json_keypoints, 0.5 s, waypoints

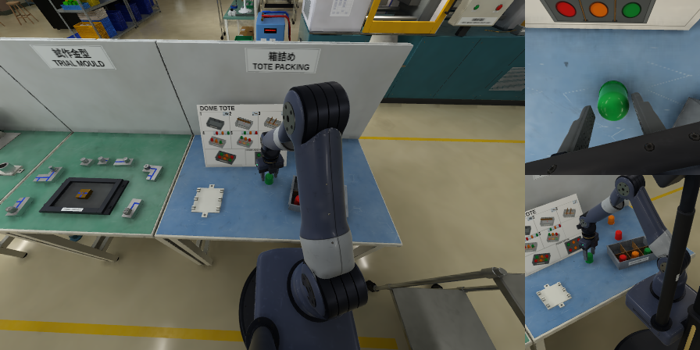R 499 141 44, -1 0 -100, 35 -94 -1, 52. Base. Camera 15 157 713, 59 2 -81, 3 -100 0
{"arm": {"points": [500.5, 140.4, 164.4, 486.9, 174.8, 44.6, 512.0, 106.9, 44.2]}, "base": [0.0, 0.0, 0.000]}

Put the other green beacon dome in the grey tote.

{"arm": {"points": [499.7, 140.2, 159.7, 493.4, 156.0, 39.8, 504.6, 125.6, 39.6]}}
